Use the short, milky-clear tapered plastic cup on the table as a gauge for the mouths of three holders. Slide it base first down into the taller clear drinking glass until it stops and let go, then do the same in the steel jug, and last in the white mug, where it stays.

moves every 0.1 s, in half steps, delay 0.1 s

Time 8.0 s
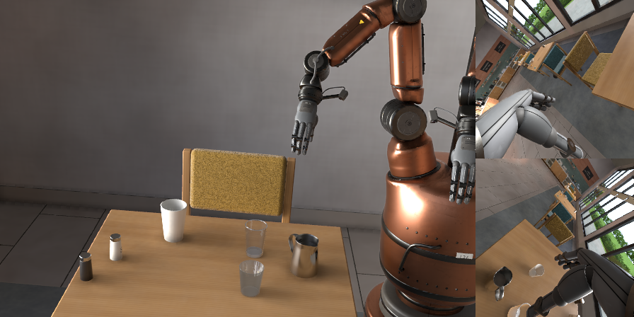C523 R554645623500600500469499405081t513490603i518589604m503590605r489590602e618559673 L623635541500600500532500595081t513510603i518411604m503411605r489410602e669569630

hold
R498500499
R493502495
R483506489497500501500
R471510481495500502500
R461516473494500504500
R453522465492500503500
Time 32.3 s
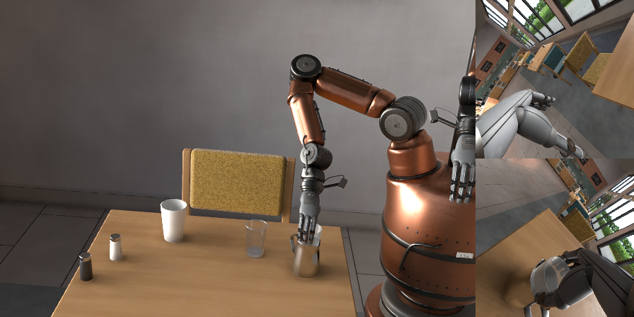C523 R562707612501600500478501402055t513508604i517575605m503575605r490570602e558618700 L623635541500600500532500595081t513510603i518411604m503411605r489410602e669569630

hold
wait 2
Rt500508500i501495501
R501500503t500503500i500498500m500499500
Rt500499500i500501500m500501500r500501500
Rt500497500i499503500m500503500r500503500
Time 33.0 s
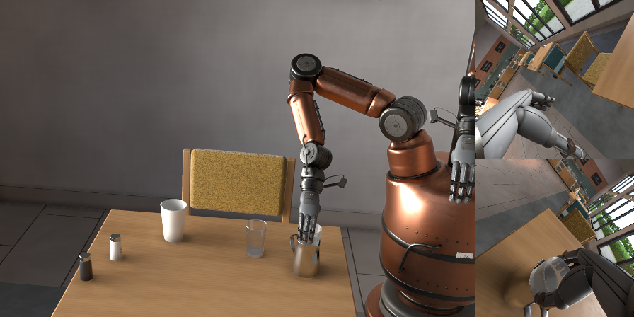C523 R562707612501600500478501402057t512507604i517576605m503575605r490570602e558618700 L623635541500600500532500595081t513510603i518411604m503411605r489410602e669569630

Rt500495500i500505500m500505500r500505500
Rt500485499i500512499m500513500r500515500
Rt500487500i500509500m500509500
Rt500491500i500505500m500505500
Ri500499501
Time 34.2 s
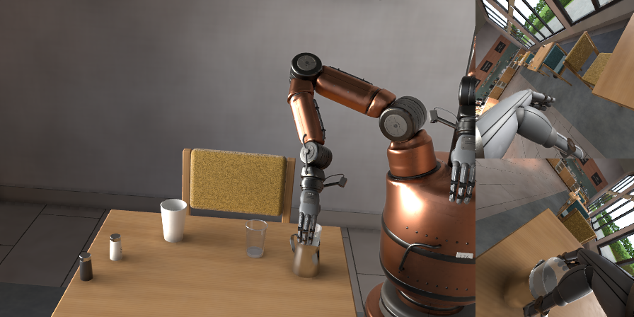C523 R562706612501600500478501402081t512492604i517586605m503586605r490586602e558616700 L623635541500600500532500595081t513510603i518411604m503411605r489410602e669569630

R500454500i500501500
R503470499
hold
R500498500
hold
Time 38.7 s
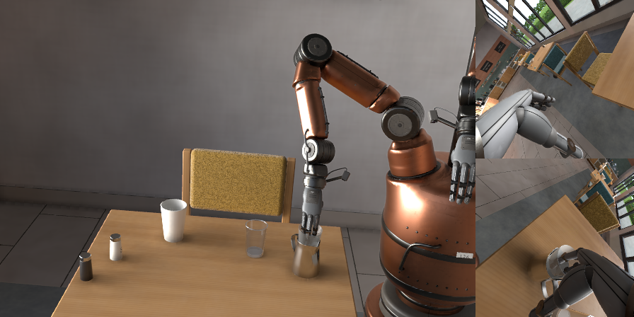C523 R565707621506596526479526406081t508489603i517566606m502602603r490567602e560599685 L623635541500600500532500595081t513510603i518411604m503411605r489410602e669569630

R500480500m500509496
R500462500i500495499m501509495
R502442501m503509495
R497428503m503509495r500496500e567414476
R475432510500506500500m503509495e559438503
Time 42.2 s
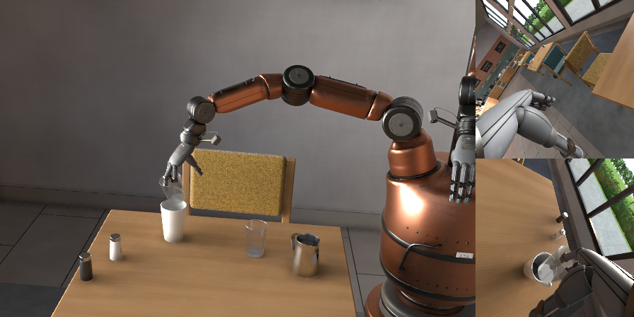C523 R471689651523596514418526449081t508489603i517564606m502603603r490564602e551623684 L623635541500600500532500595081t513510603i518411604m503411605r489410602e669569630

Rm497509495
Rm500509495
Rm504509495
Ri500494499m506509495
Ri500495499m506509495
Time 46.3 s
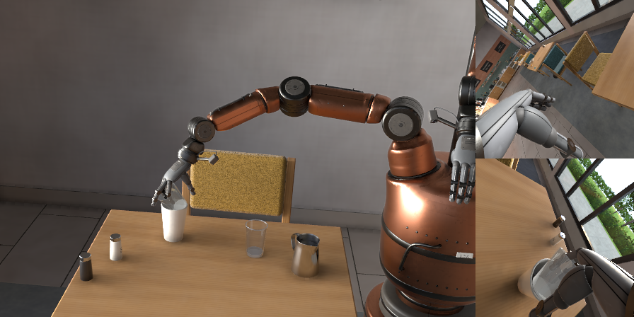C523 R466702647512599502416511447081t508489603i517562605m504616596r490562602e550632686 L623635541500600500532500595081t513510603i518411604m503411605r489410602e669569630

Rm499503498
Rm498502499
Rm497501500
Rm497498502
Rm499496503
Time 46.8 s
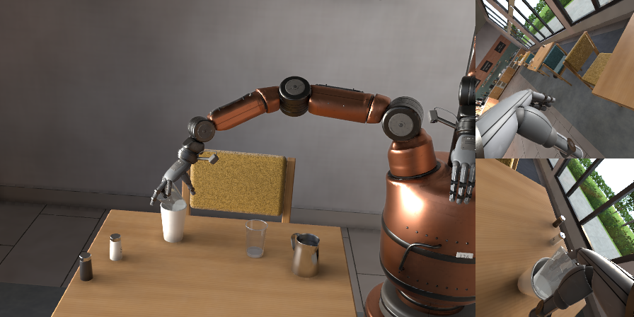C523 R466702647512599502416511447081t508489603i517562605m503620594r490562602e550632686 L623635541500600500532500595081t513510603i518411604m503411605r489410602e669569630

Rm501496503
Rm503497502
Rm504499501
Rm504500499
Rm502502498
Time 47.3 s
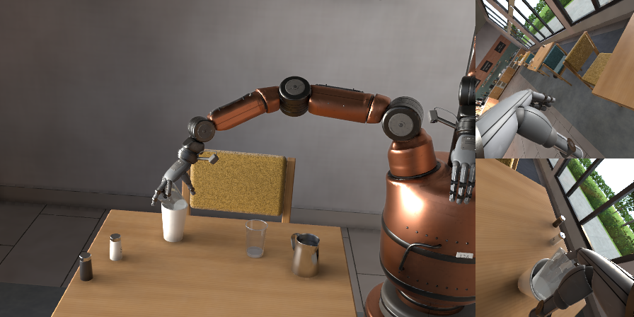C523 R466702647512599502416511447081t508489603i517562605m505616597r490562602e550632686 L623635541500600500532500595081t513510603i518411604m503411605r489410602e669569630

Rm500502498
Rm497502498
Rm496501500
Rm496499501
hold
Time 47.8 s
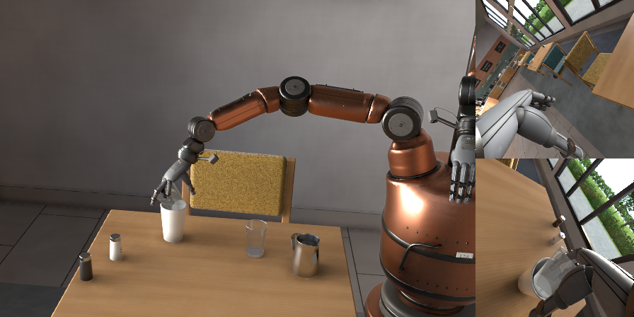C523 R466702647512599502416511447081t508489603i517562605m503619594r490562602e550632686 L623635541500600500532500595081t513510603i518411604m503411605r489410602e669569630

Rm499497503
Rm501497503
Rm503497503
Rm504499500
Rm504502498
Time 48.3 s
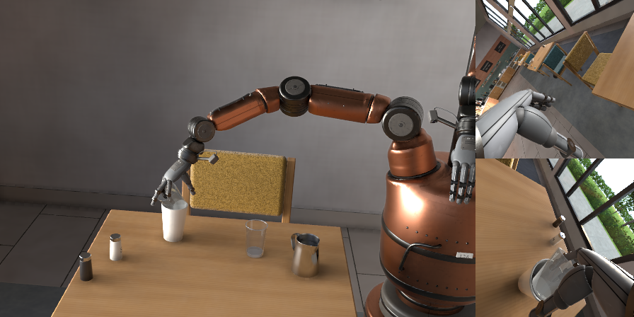C523 R466702647512599502416511447081t508489603i517562605m503616597r490562602e550632686 L623635541500600500532500595081t513510603i518411604m503411605r489410602e669569630

Rm502502498
Rm500502498
Rm497501499
Rm496500500
Rm496498501
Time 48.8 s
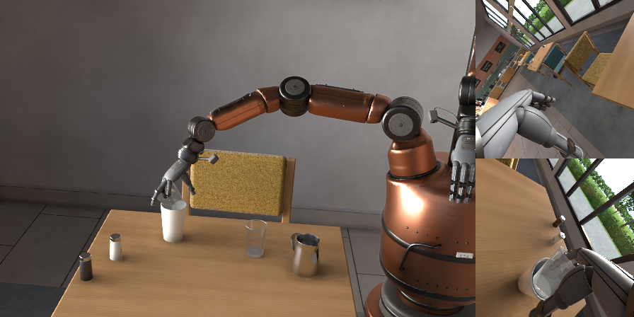C523 R466702647512599502416511447081t508489603i517562605m505619594r490562602e550632686 L623635541500600500532500595081t513510603i518411604m503411605r489410602e669569630

Rt501504501i501498500m498500500r499497500
Rt502507502m501501500r499498501
Rt502509502i501497500m503498502r499495499
Rt502509502i501497500m504497503r499495499
Rt501507501i501497500m503496503
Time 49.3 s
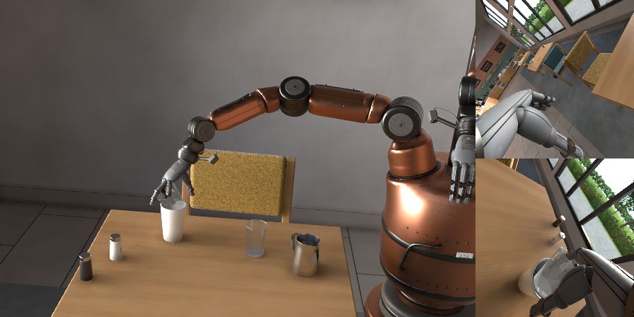C523 R466702647512599502416511447081t510495604i518560605m503619594r489560602e550632686 L623635541500600500532500595081t513510603i518411604m503411605r489410602e669569630

Rt501507501i501497500m501498501r500495499
Rt501505500i500497500m499500499r500496499
Rt501505500i500497500m498501499r500496499
Rt501504500i500496500r500496499
Rt501504499i500496499r500496499
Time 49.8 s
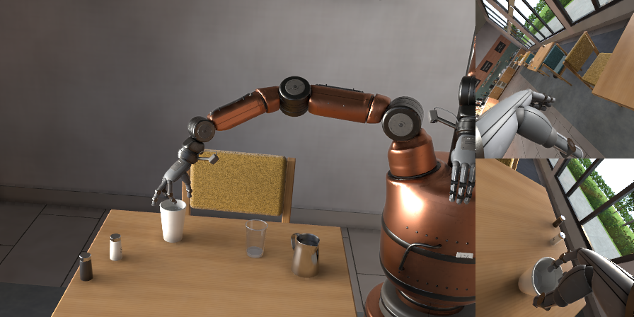C523 R466702647512599502416511447069t511505605i519555605m505616596r489552601e550632686 L623635541500600500532500595081t513510603i518411604m503411605r489410602e669569630

Rt500504500i499496499
Rt500504500i499496499r501497499
Rt500504500i499496499r501497499
Rt500499499i500498500r501497499
Rt501509500i500495499r500496498
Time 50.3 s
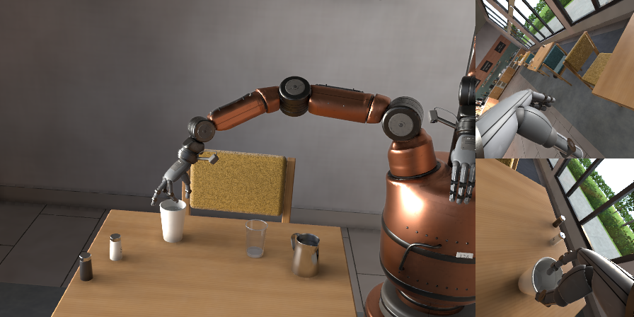C523 R466702647512599502416511447059t512511605i518548604m504617596r490546599e550632686 L623635541500600500532500595081t513510603i518411604m503411605r489410602e669569630

Ri500496498r500496498
Rt500509500i500496498r500496498
Rt500509499i500496498r501496498
Rt501509499i500496498r501496498
Rt501508499i499496498r501496498
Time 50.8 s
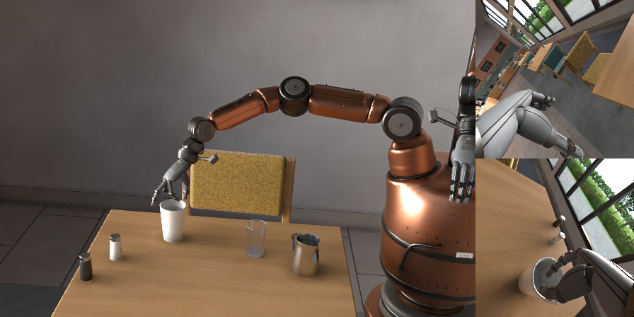C523 R466702647512599502416511447044t513523604i518542601m504617596r490540596e550632686 L623635541500600500532500595081t513510603i518411604m503411605r489410602e669569630

Rt501507500i499496498r500496498
Rt501507499i499496498r500496497
Rt501507499i500496498r500496497
Rt501507499i500496498r501497497
Rt501507499i500496498r501497497
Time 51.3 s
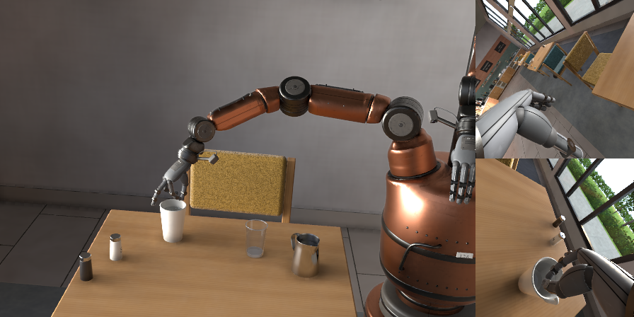C523 R466702647512599502416511447035t514531604i517538599m504617596r491535592e550632686 L623635541500600500532500595081t513510603i518411604m503411605r489410602e669569630

Rt501507499r501497497
Rt500497500i500508503m500482509r499508505
R507494503507502494500t499474500i502534506m500463510r498533511
R515490506514506486500m500464507r497539511
R518488509517506483500i500525502m500473501r500529506
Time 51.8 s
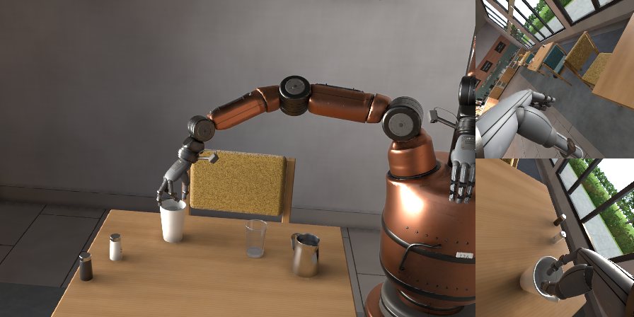C523 R468701648517598506415518450048t513514605i519564606m504585606r489559601e549630684 L623635541500600500532500595081t513510603i518411604m503411605r489410602e669569630

R518490509516506485500r500514501
R512492507510504491500
Rr500502500
R502500501501500498500
R500500500
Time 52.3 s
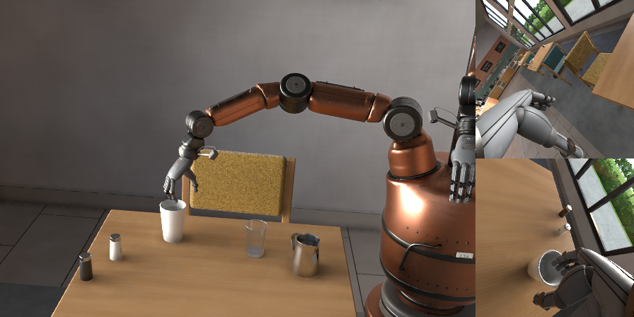C523 R471699650525596513416528454055t513506605i518573605m504573605r489573602e549628681 L623635541500600500532500595081t513510603i518411604m503411605r489410602e669569630

hold
R500500500t500505500i500495500m500495500r500495500
R500512500t500502500i500499500m500499500
R502526501t500509500i500495500m500498500r500495500
R502534501t500504500i500495500m500495500r500495500
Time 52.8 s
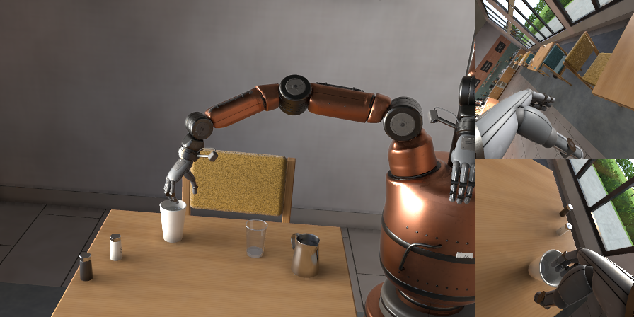C523 R471701649525596513416529454050t513508605i518571605m504571605r489569602e549629680 L623635541500600500532500595081t513510603i518411604m503411605r489410602e669569630

R502536501t500504500m500495500r500495500
R500532500t500504500i500495500m500495500
R500524500t500501500i500499500m499500500
R502522501t500509499i500495500m500498500
R502520501t500502500i500498500m500497500
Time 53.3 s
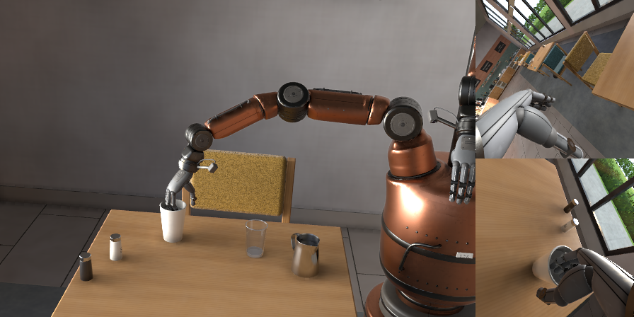C523 R471710650525596513416529454039t513514605i518565605m503566605r489564602e548634679 L623635541500600500532500595081t513510603i518411604m503411605r489410602e669569630

R502512501t500506499i500496500m500497500
R500504500t500498500i500501500
Ri500501500
hold
hold
R502502501
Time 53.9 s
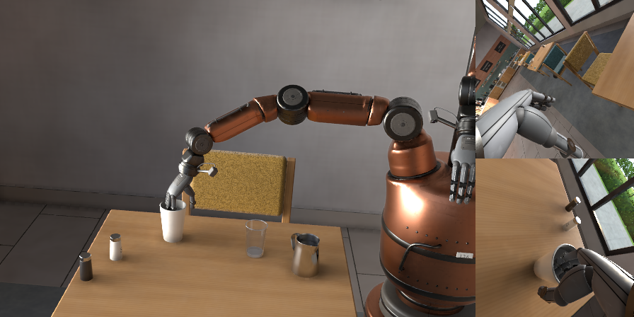C523 R471712650525596513416529454034t513517604i518563605m503563605r489564602e548636679 L623635541500600500532500595081t513510603i518411604m503411605r489410602e669569630

R502506501
R501510503
R502510501
R502508501
R502508501
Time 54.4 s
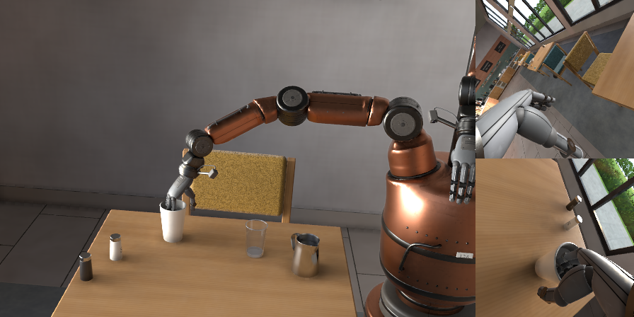C523 R471714650525596513416528454035t513516604i518563605m503563605r489564602e548637679 L623635541500600500532500595081t513510603i518411604m503411605r489410602e669569630

R502510501
R502510501
R502506501
hold
Rr500499500
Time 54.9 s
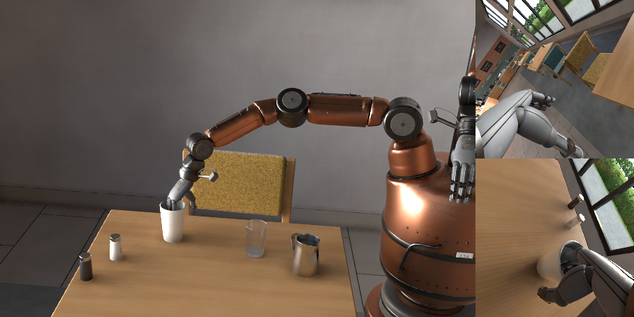C523 R471717650525596513416528454035t513516604i518563605m503563605r489564602e548639679 L623635541500600500532500595081t513510603i518411604m503411605r489410602e669569630

hold
Rt499494500m500506500
Rt497486501m500509502
Rt497488501m500509501
Rt498490501m500509501
Rt498490499m500509500
Rt498489498m500509500
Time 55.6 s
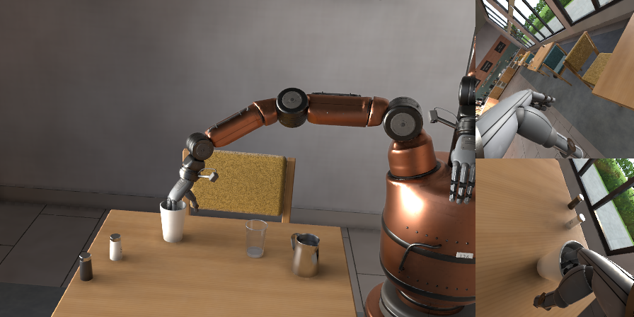C523 R472717650525596513416528454053t510503605i517563605m503573606r489563602e548639679 L623635541500600500532500595081t513510603i518411604m503411605r489410602e669569630

Rt498489498m500509500
Rt499491498m500509499
Rm500509499
Rm500509498
Rm500509498
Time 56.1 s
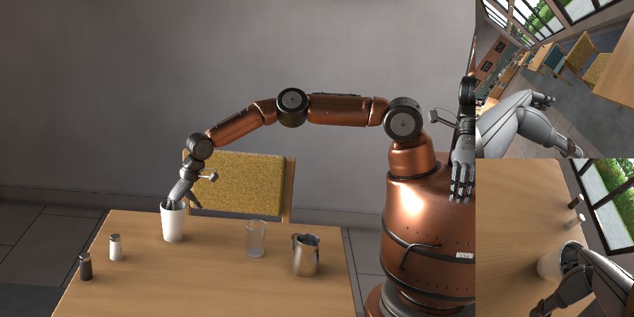C523 R472717650525596513416528454075t508489603i517563605m503589606r489563602e548639679 L623635541500600500532500595081t513510603i518411604m503411605r489410602e669569630

Rm501509498
Rm501509497
Ri500499500m501509497
Rm500509497
Rm499509496
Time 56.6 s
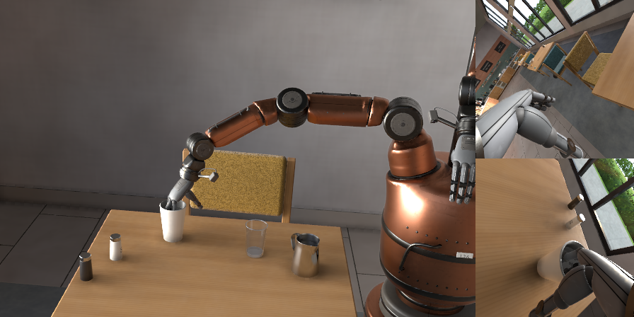C523 R472717650525596513416528454080t508488602i517564605m504598604r490564602e548639679 L623635541500600500532500595081t513510603i518411604m503411605r489410602e669569630

Ri500498500m499509496
Rm498509496
Rm497509496
Ri500496500m497509496
hold
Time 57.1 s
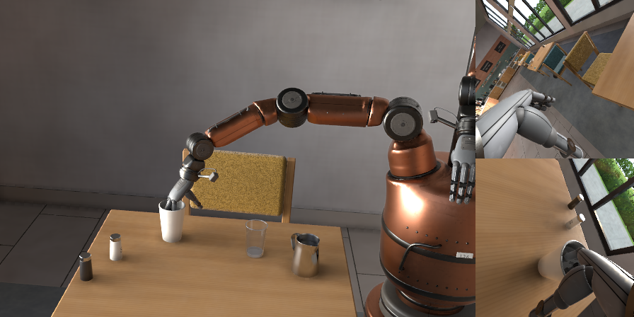C523 R472717650525596513416528454081t508488602i517566606m503601603r489565602e548639679 L623635541500600500532500595081t513510603i518411604m503411605r489410602e669569630

Ri500495499m499509495
Rm501509495
R502490501i500494499m502509495
R500476500m503509495
R500454500m503509495
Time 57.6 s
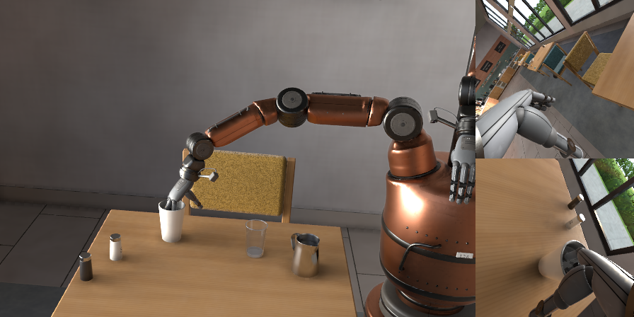C523 R472715650525596513416529454081t508488602i517566605m504603603r489565602e548637679 L623635541500600500532500595081t513510603i518411604m503411605r489410602e669569630

R500434500m501509495r501496500
R500422500m499509495e506456513
R500420500m497509495
R499428502m495509495
R501438498m494509495r500496499
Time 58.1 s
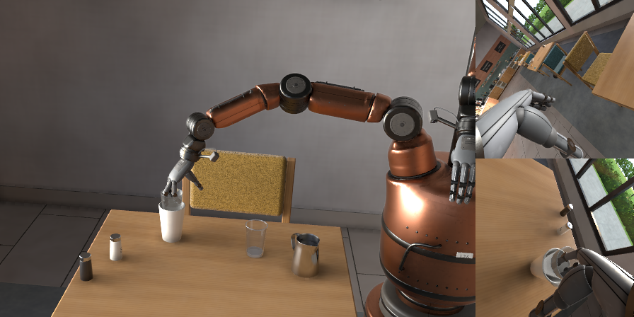C523 R472697650525596514416528454081t508488602i517566605m504603603r490565603e550625682 L623635541500600500532500595081t513510603i518411604m503411605r489410602e669569630

R500460500i500494499
R500482500i500493499m497509495
Rm500509495r500498500
R500500500i500492499m503509495
Rm506509495
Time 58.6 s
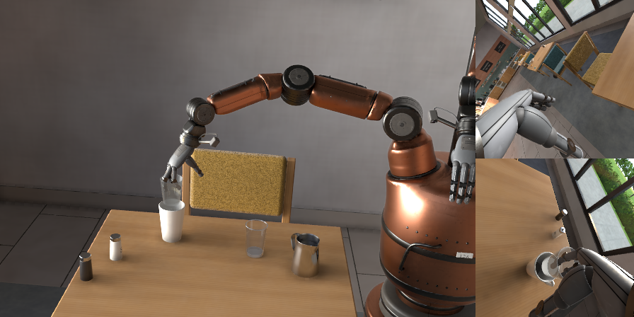C523 R472690650525596513416529454081t508488602i517566605m501603602r490565602e550622682 L623635541500600500532500595081t513510603i518411604m503411605r489410602e669569630

Rm506509495
R502500501i500493500m505509495r500496499
R504500500m501509495
R507502498m497509495
R505504498m494509495
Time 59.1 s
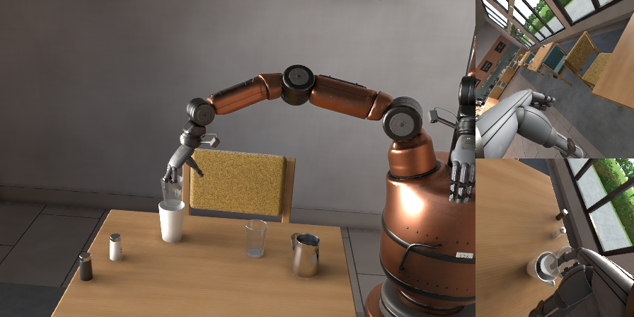C523 R472690650525596513416529454081t508488602i517565605m508603603r490566602e550622682 L623635541500600500532500595081t513510603i518411604m503411605r489410602e669569630

R504506500m494509495r500495500
R503508499m494509495
R500510500m494509495
R500510500i500492499m496509495r500497500
R500508500m500509495
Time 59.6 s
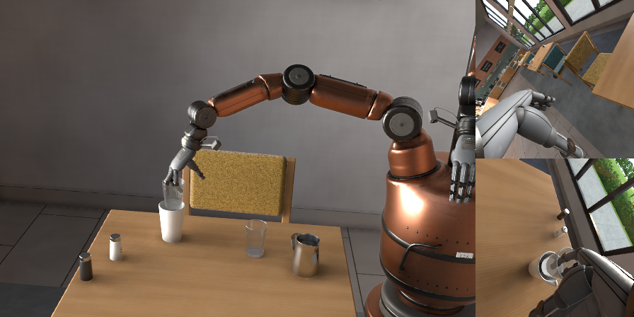C523 R473692650525596514416529454081t508488602i516566606m501603603r490564602e550622682 L623635541500600500532500595081t513510603i518411604m503411605r489410602e669569630

Rm503509495
R500502500m506509495
Rm506509495r501497499
Rm506509495
Rm502509495
